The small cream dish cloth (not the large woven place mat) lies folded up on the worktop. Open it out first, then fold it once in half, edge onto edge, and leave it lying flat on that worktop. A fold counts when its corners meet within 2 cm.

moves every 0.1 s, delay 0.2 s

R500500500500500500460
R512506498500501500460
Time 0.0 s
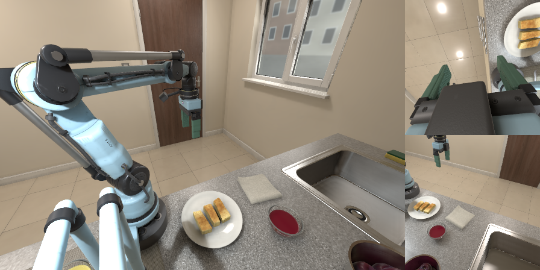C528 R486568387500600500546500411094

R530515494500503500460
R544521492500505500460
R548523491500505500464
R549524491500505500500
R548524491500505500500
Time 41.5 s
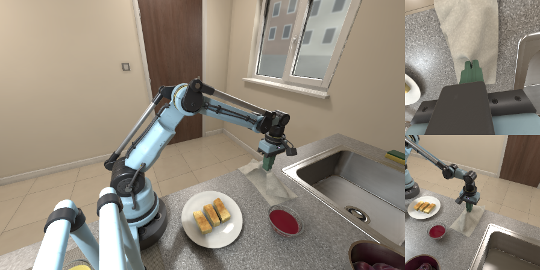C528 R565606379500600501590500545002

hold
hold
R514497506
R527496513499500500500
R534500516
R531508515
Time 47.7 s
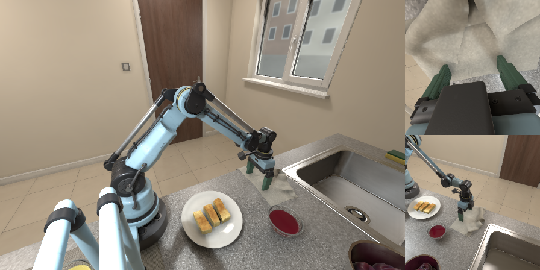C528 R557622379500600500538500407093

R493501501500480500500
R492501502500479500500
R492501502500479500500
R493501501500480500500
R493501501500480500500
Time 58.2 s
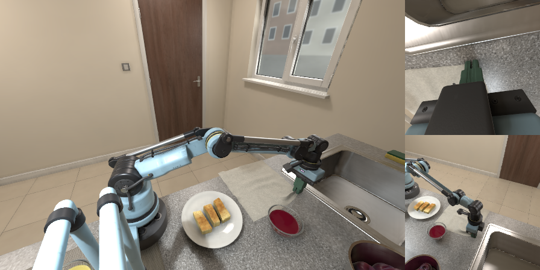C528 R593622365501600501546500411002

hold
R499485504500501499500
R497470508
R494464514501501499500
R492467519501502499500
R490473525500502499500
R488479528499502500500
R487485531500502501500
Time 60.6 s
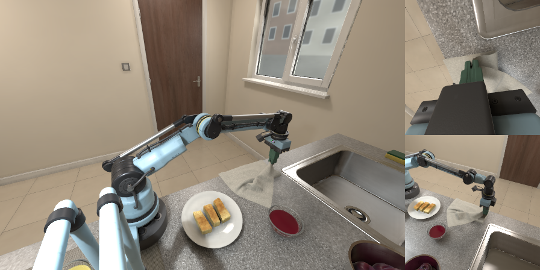C528 R578614400502600501540500408002

R497513507
hold
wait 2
R500500499500500500537
hold
hold
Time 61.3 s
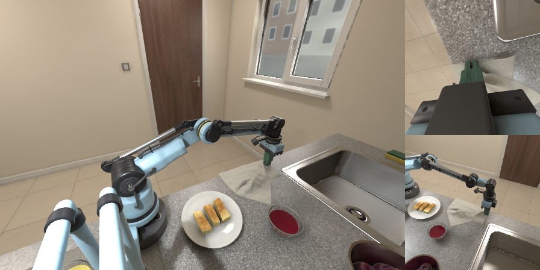C528 R576621405502600501540500408002

hold
hold
hold
R500494499500500499500
R499479495500499498500
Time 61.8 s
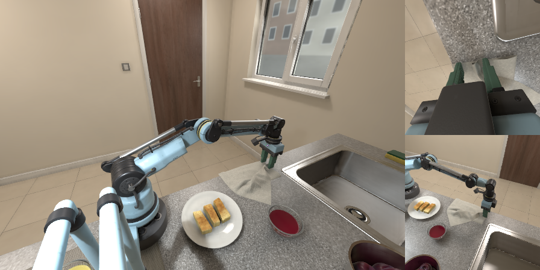C528 R576621405502600501540500408039

R496468487501496498500
R490473473500489499500
R485484460500482500500
R482491453499479501500
R482493450499478501500
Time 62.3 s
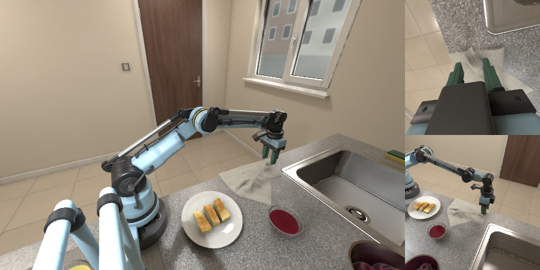C528 R575612399504600502546500411039

R481494450498479501500
R481494450498479501500
R482494451498479502500
R482494450499479502500
R482494449499478501500
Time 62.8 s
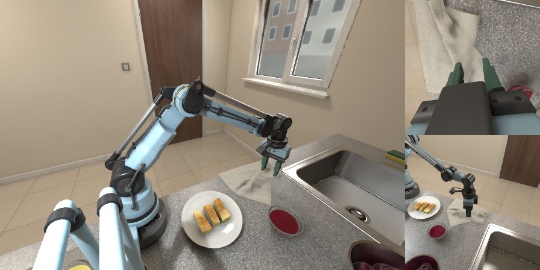C528 R566608374502600501575499434039

R483495456499481501500
R490497473499488501500
hold
hold
hold
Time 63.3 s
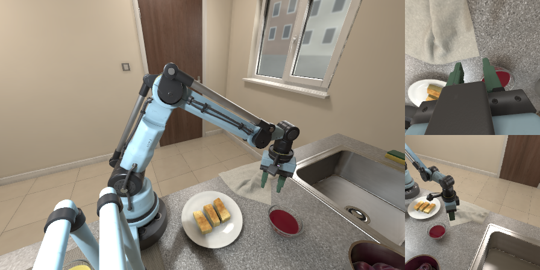C528 R558605352500600501592500461039

R500500500
R500501500
R497516501
R494536502499498500500
R494543502
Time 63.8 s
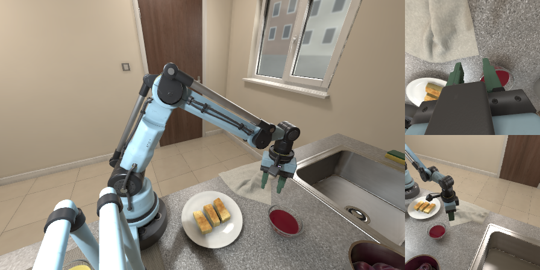C528 R558606352500600500592500462039

R497537501
R499523501
R500510500
R500502500
hold
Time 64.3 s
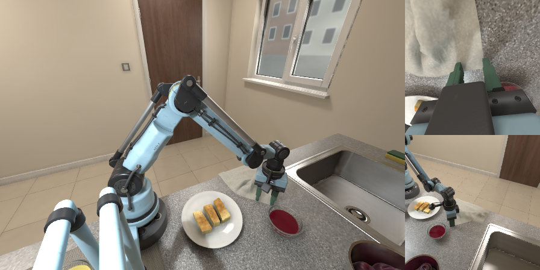C528 R556622353500600499593500463039

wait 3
R500501500
hold
R500502500500500500497
hold
R500501500
hold
hold
R500502500500500500497
hold
R500501500500500500497
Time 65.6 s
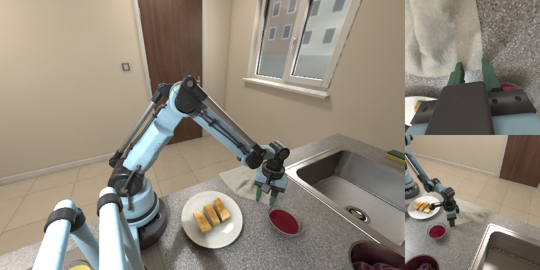C528 R556622353500600500593500463036

hold
R500501500500500500497
R500502500
R500502500500500500497
hold
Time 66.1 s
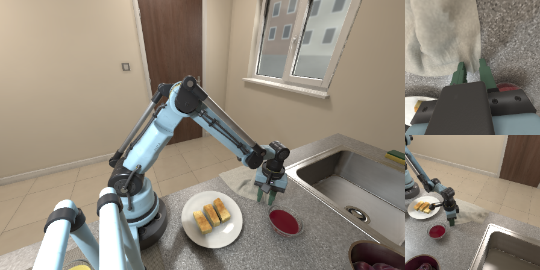C528 R556622353500600500593500463028

R500501500500500500497
hold
R500501500500500500497
R500502500
R500502500500500500497
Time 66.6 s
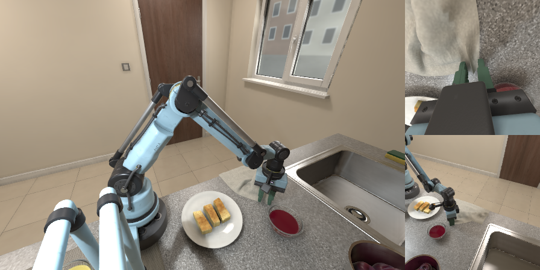C528 R556622353500600500593500463022

hold
R500501500500500500497
hold
R500501500500500500497
R500502500
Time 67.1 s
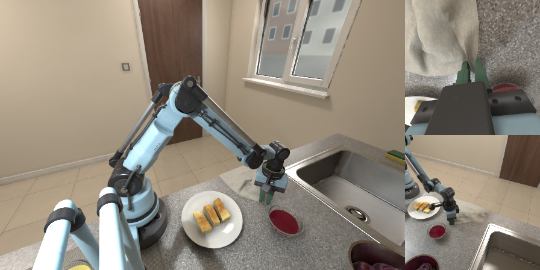C528 R556622353500600500593500463013

R500502500500500500497
hold
R500501500500500500497
hold
hold
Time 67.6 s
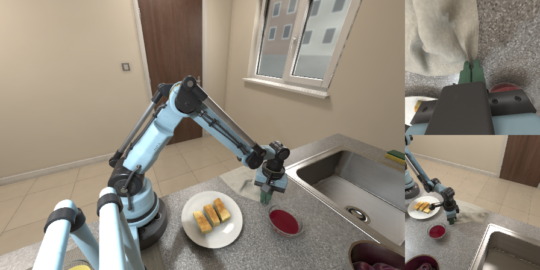C528 R556622353500600500593500463006

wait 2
R496486503500505499507
R492472506500510499500
R487466510500514500500
R483470513500516500500
R478476517500516500500
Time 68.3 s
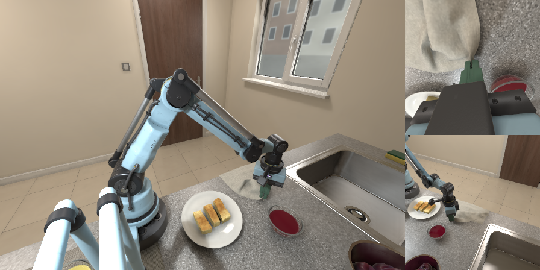C528 R554615354501600500589499455002

R476482519500515500500
R473487521500514500500
R474492520501512500500
R483496513501508500500
R493499505
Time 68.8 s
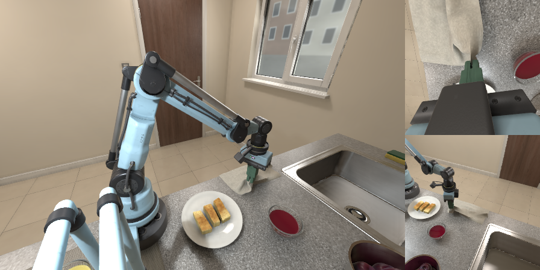C528 R542605363501600499575499433002

hold
R500500500
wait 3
R491507507500505501500
R481513515500510501500
R476518519500513501500
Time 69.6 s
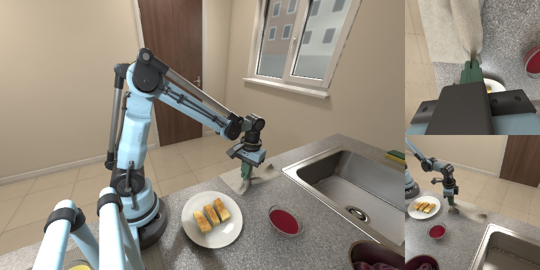C528 R539604365501600500571500430002

R477519518500513501500
R480521516500511501500
R482522515500510500500
R485522511500506500500
R489520508
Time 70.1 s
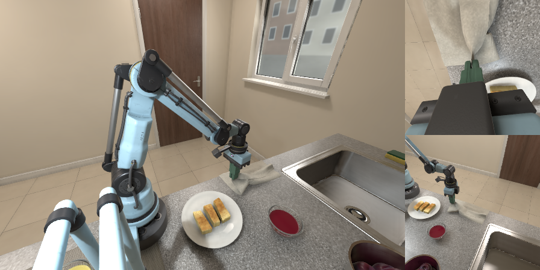C528 R529613373499600500556500417002

R494512505
R498505502
hold
hold
hold
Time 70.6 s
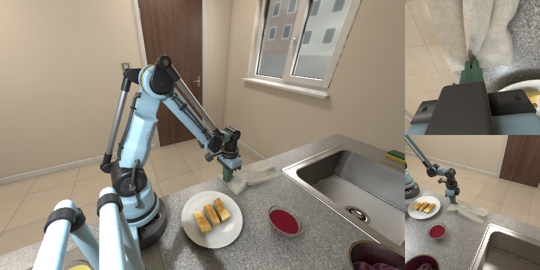C528 R524621377500600500552500414002

R500500500500500500537
hold
hold
hold
hold
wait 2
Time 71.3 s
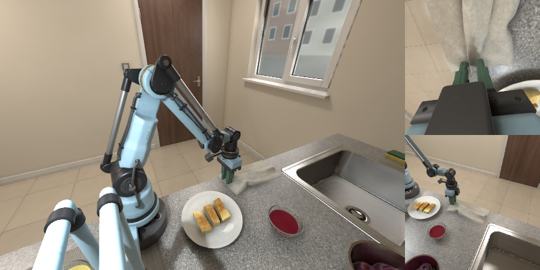C528 R524621377499600500552500415028

hold
R502490500500501500540
R506474500500503499540
R511469500500512499540
R517479499500525499540
R523490499500534500536
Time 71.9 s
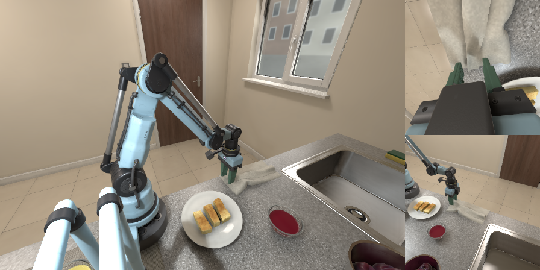C528 R525616377500600500550500414043

R527495499501537500500
R529497499501538500500
R529497499500538500500
R529497499500538500500
R529497499500538500500
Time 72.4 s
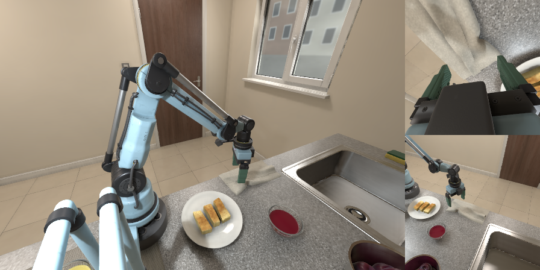C528 R536610377500600500498500400094

R529497499500538499500
R528497499500538499500
R529497499500538500500
R529497499500538500500
R523498499500530500500
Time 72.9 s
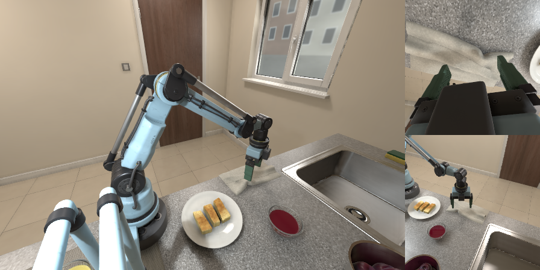C528 R551608376500600500436500423094

R512499499500516499500
hold
hold
R505518502500501500500
R509534503500503500500
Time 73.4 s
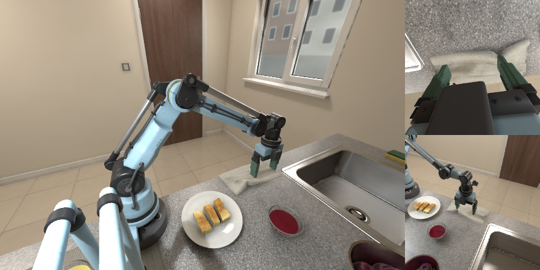C528 R560608376500600500411500455094

R508538502500503500500
R503529501
R501516500
R500506500
hold
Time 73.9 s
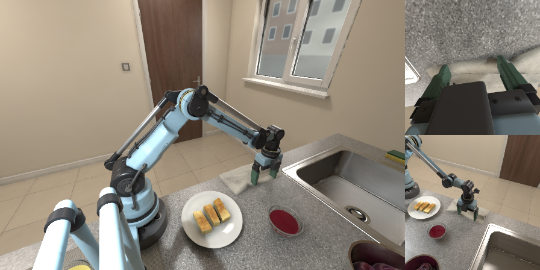C528 R563621377500600500409500458094

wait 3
R500501500
hold
R499502503
R493502515
R487501530500499500500
R483501538500498500500
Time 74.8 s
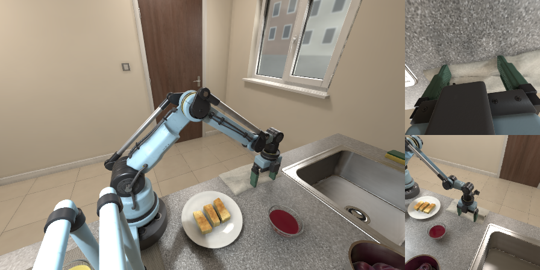C528 R562622378500600500410500457094

R482501539
R481501540501498501500
R483501537501498501500
R489501524
R495501511
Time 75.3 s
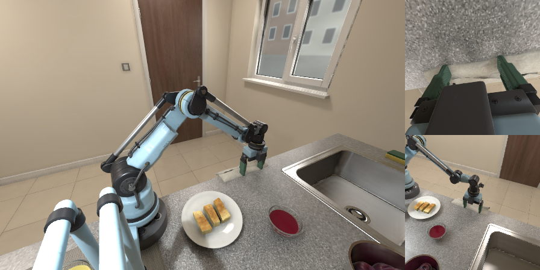C528 R553622396500600500411500455094

R499501502500500500500
R501502498
R507502483
R514501466
R518502455
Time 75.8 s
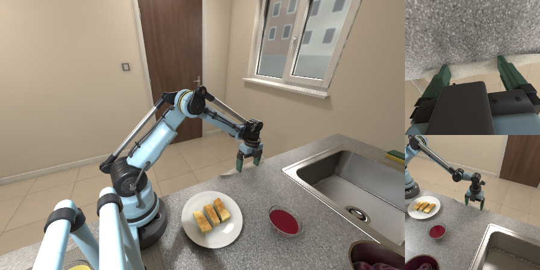C528 R552622400500600500411500454094

R519502454
R519501454
R519501453
R519501454
R518501457
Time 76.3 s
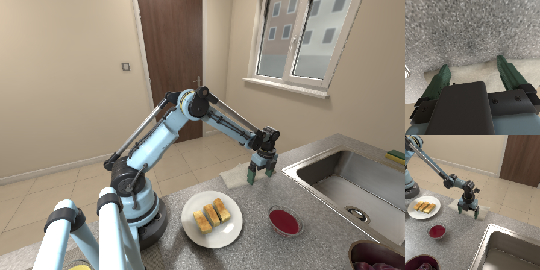C528 R561622379499600501411500454094

R512502471
hold
R501501497
hold
hold
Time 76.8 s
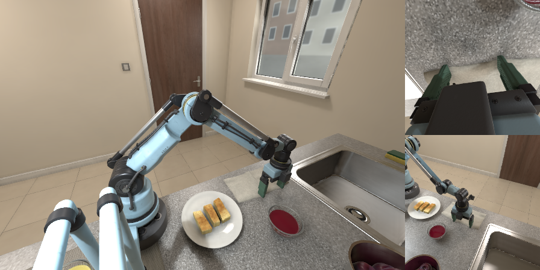C528 R567622365499600501411500454094

hold
R498480502
R495462506499500500500
R488455514
R482458523
R478460528
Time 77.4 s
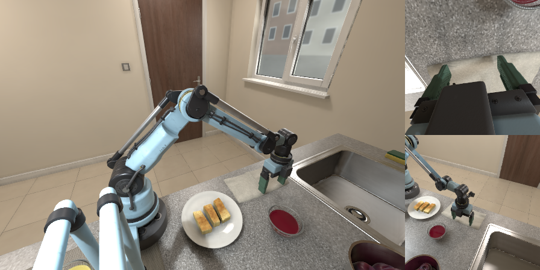C528 R566615366500600500411500454094

R476461529
R476461529
R478464528
R486477518500500500500
R494491508
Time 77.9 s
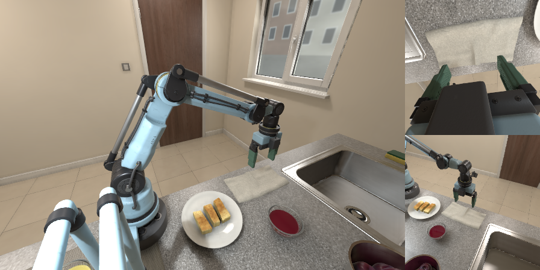C528 R555594379500600499411500454094

R499499501
hold
hold
hold
hold
